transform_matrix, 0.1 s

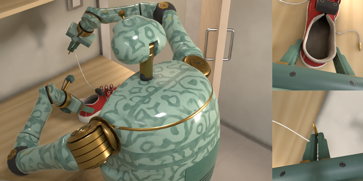R 673 -208 204, 57 16 -81, 65 52 56, 5. L 464 -82 59, -5 -74 -67, -100 6 0, 63. Base. Camera -557 746 1041, 55 -61 -57, -75 -66 -1
right matrix: -0.508 0.647 0.569 0.673 0.839 0.521 0.156 -0.208 -0.195 0.556 -0.808 0.204; gripper: 0.005
left matrix: -0.047 -0.998 -0.045 0.464 -0.666 0.065 -0.743 -0.082 0.744 -0.005 -0.668 0.059; gripper: 0.063
base: 0.000 0.000 0.000

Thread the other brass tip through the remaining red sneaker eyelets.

right matrix: -0.681 0.592 0.432 0.643 0.706 0.687 0.171 -0.210 -0.195 0.421 -0.886 0.178; gripper: 0.000
left matrix: -0.047 -0.998 -0.044 0.464 -0.666 0.065 -0.743 -0.082 0.745 -0.005 -0.667 0.059; gripper: 0.054
